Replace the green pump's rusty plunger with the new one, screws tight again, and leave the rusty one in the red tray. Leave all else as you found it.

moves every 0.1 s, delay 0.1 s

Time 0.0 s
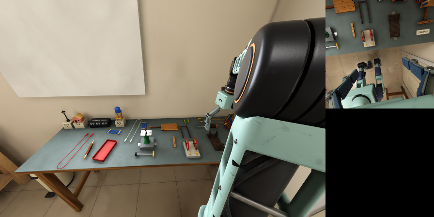C531 R570590352500600499598500519138e532508275

hold
B500499500
B501495500
B503489500
B505483500
B506478500
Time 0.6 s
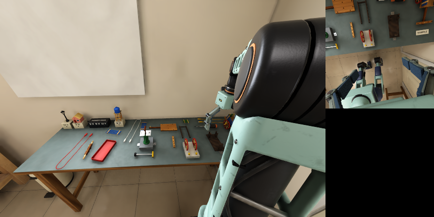C531 R570590352500600499598500519138e532508275

B506475500
B507471499
B508468499
B509466500
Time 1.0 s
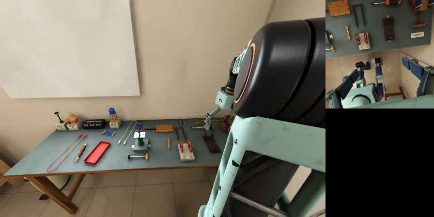C531 R570590352500600499598500519138e532508275

B509465500
B509464500
B509465499
B509466499
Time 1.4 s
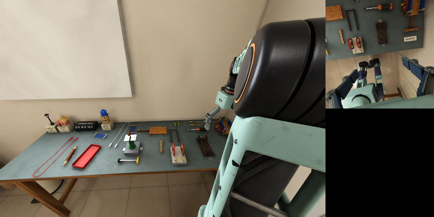C531 R570590352500600499598500519138e532508275

B508468500
B507470500
B506474500
B506478500
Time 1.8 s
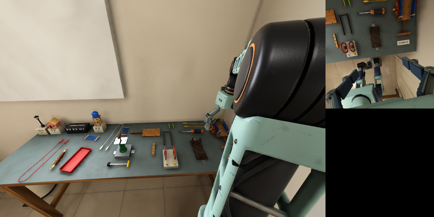C531 R570590352500600499598500519138e532509275

B505483500
B503488500
B501493500
hold
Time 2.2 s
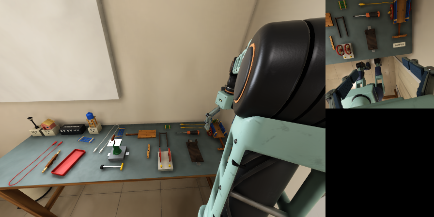C531 R570590352500600499598501519138e532509275

hold
hold
hold
hold
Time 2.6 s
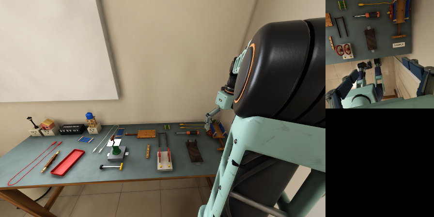C531 R570590352500600499598500519138e532508275

R499504510499507500460
R499509521498516500460
R499516535497525500460
R498520543496531500460
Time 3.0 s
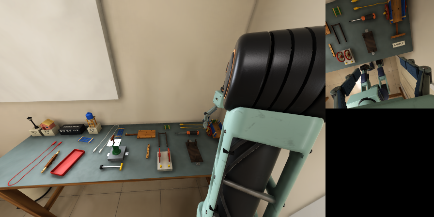C531 R570593358500600497600501503122e531510281

R498525548495535501460
R497529550496537502460
R498533550497538503469
R498535550497537503500
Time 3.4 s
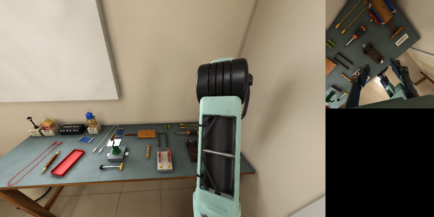C531 R569604380495599490587500451064e531520307

R498537549498536503500
R498538547499535503500
R498539545499534504500
R498540544500533505500
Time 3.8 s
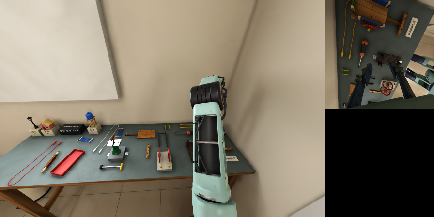C531 R567621401485598490549499413055e535539329

R499539540501530504500
R499534535501526503500
R499526528501520503500
R500518519501514502500
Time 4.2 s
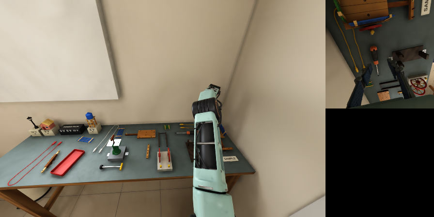C531 R566637417477597497508499400055e542558340

R500508510502507501500
R500502504
hold
hold
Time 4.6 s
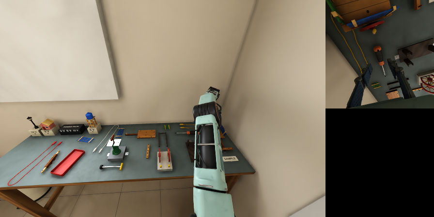C531 R566641421476597500499500400055e545564342

hold
hold
R500511499
R500522499500501500500
R500531499
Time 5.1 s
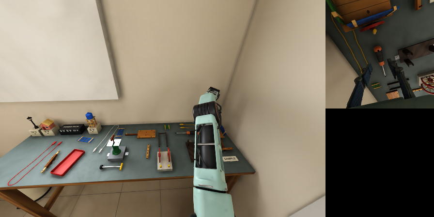C531 R566642421476597501499500400055e544563342

R500534499
R500531500
R500524500
R500517500500501499500
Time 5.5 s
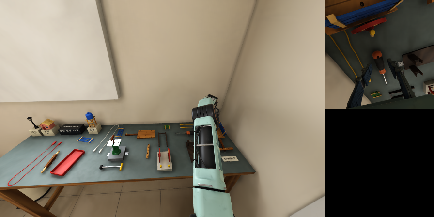C531 R566656420475597500498500400055e544568344

R500511500
R500505500500500500500
R500502500
hold
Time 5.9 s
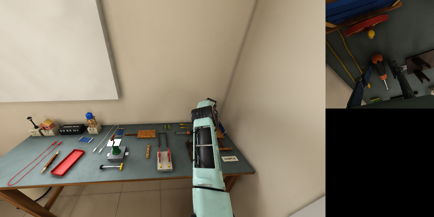C531 R566661420476597500498500400055e544570345

R500500500500500500460
R500499500500500500460
R500500500500500500460
R500500500500500500460
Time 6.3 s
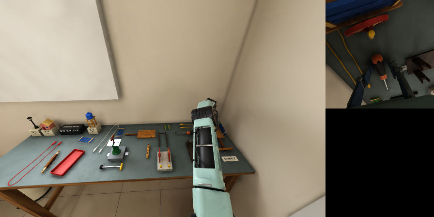C531 R566662420476597500498500400049e544570345

R500500500500500500462
hold
hold
hold
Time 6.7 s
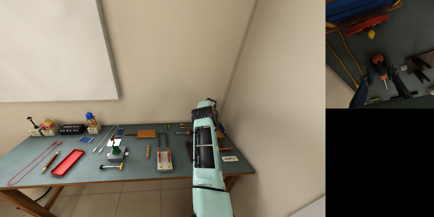C531 R566662420476597500498500400032e544570345

R500484500e496495499
R500467500
R499454500
R500451499
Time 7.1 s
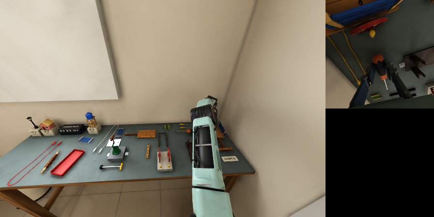C531 R566655420476597501498500400032e543567344

R500448499
R500448500
R500449500
R500451499
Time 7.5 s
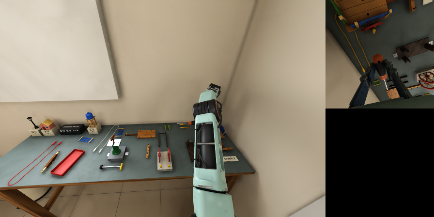C531 R566632420476597501498500400032e544560341

R500456499
R499466500
R499482500
R500495500
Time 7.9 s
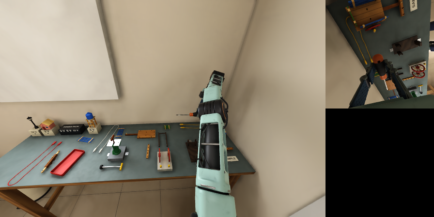C531 R566613420476597501498500400032e549561340

hold
hold
hold
hold
B500501500
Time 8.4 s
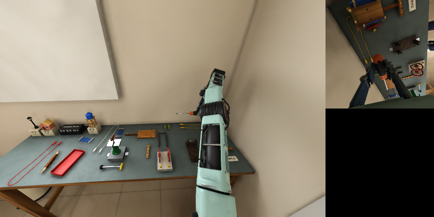C531 R566612420476597500498500400032e551562340

B500503500
B500506500
B500509500
B500512500
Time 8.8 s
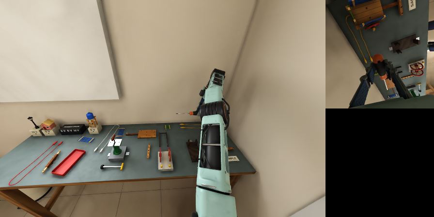C531 R566612420476597500498500400032e551562340

B500515500
B500517500
B500520500
B500523500
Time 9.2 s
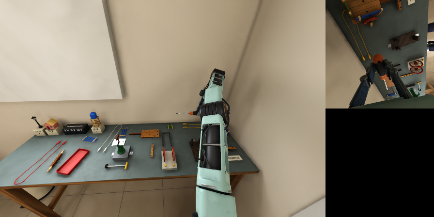C531 R566612420476597500498500400032e552562340

B500525500
B500527500
B500529500
B500531500
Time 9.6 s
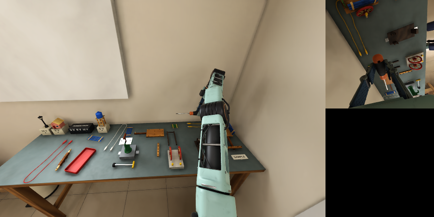C531 R566612420476597500498500400032e552562340

B500533500
B500535499
B500536499
B500536500
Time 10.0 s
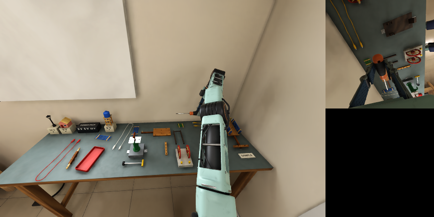C531 R566612420476597500498500400032e553562340

B501537500
B501539500
B500539500
B500539500
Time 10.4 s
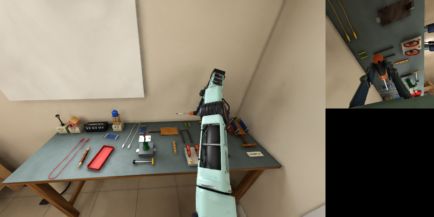C531 R566612420476597500498500400032e553562340

B500539500
B500539500
B500538500
B500537500
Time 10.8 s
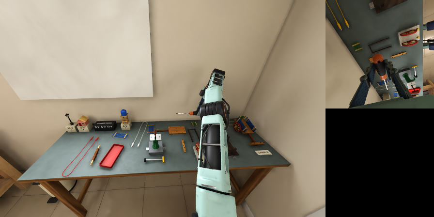C531 R566612420476597500498500400032e553562340

B500536500
B500535500
B500533500
B500532500
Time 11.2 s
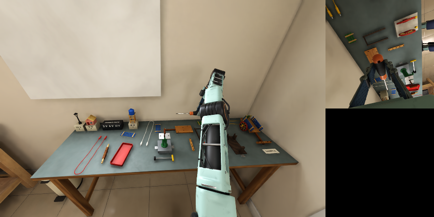C531 R566612420476597501498500400032e553562340

B500530500
B500528500
B500526499
B500523499
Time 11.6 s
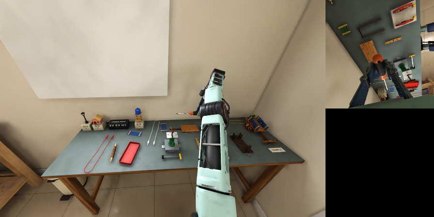C531 R566612420476597500498500400032e552562340

B500521500
B500518500
B500516500
B500513500
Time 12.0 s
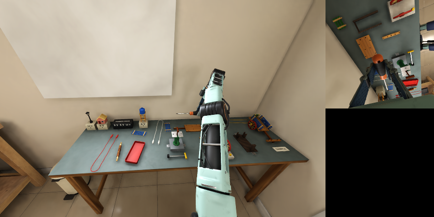C531 R566612420476597500498500400032e552562340

B500510500
B500507500
B500504500
hold
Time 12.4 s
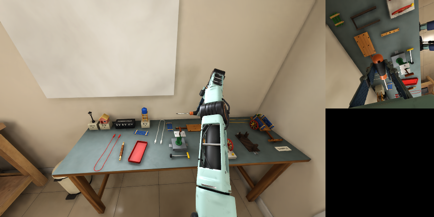C531 R566612420476597500498500400032e551562340

hold
R501489496500502500500
R502481491500504500500
R503488485500506500500
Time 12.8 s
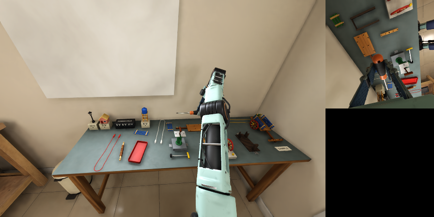C531 R566609419476597501496500400032e550560339

R505502481500508501500
R505508479500510500500
R506508478500510499500
R507513472500513500500
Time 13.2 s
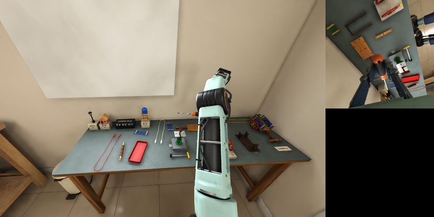C531 R568609411476597505483500402032e543545332

R509521462499518500500
R511527454499521500500
R511531449499522500500
R512532448499523501500
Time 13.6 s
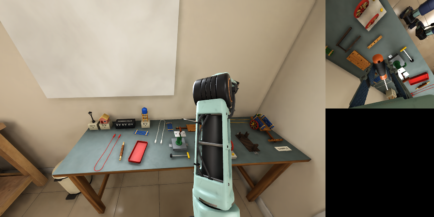C531 R573619394478597511456501410032e535531321

R512533448499523500500e491483478
R512537451499522500500
R510542457499520500500
R509545464499517500500
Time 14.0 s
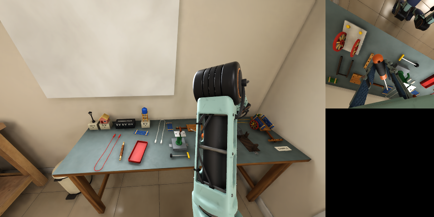C531 R578635372483597518428501430032e532523311

R507547471499513500500
R505543479499509500500
R503535488499505500500
R501526495
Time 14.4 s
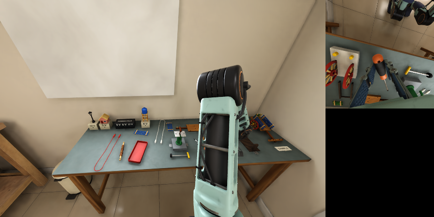C531 R581654361486597520417500444032e535525313

R499517499
R500510500500500500516
R500504500
hold
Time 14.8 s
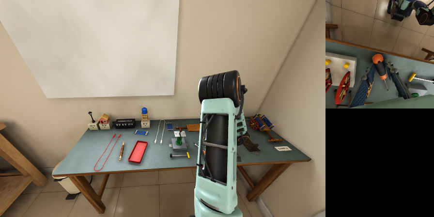C531 R581661360486597520417499445038e538529318

hold
hold
hold
R500500500507500504500
R500501499515500509500
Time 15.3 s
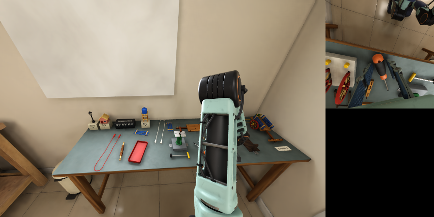C531 R581661360486597520417500445048e538529318

R501501498521500514500e545502489
R499501498525500517500
R500502499528500518500
R501502499528501518500
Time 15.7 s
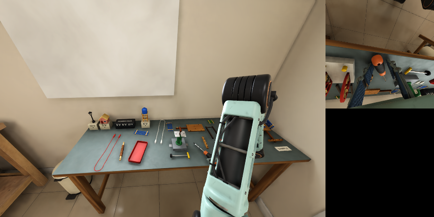C531 R580662360469583546417499445048e556530313

R501503499528501518500
R500504499528500517500
R501506499528500517500
R500507499527500517500
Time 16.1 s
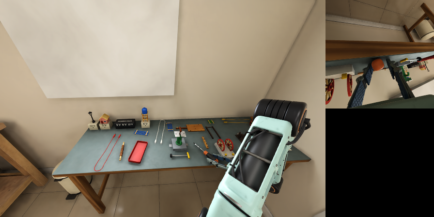C531 R581663360451546574416500445048e583548312

R500506498522501514500
R499505499516501509460
R499504500508500504460
R499503500502500501460
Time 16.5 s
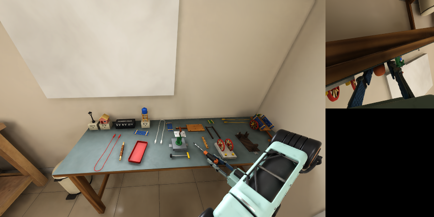C531 R581664359446507584416500446048e602573307

R499502501499501499460
R499502501499500499466
hold
hold
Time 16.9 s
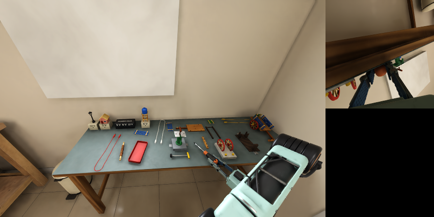C531 R581664359446504584416500446033e603575306

hold
R499490501e494487503
R498477501498500499500e489474503
R494465503496499498500
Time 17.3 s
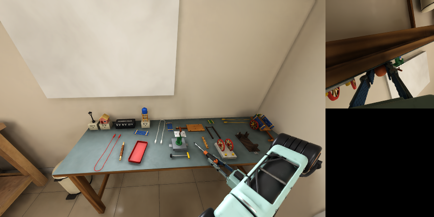C531 R581663359446505584416500446032e602573306

R491458505494499496500
R485450508491498494500
R479446511489497493500
R477443512488497492500
